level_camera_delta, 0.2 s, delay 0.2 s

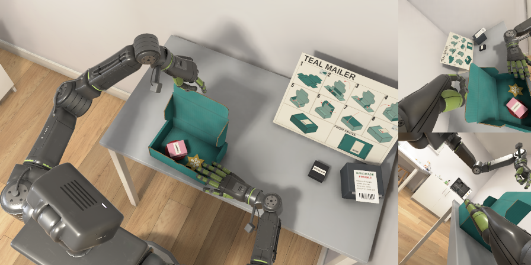R 76 1328 499, -51 79 35, -71 -61 35, 28, tips 55 104 75, 26 140 102, 5 153 102, -18 145 97, -40 123 86. L -33 1011 711, -6 99 13, -99 -5 -9, 0, tips 33 -78 95, 29 -110 122, 5 -40 64, -10 -38 59, -22 -37 55. Base. Camera 2136, 1 88 48, 100 -1 0

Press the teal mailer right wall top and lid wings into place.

R500517499500500500499t501500500i500502497m500501499r500500500l500501498 L558534481501498501500t500500501i499500500m500500500r500500500l500500500 B500500500
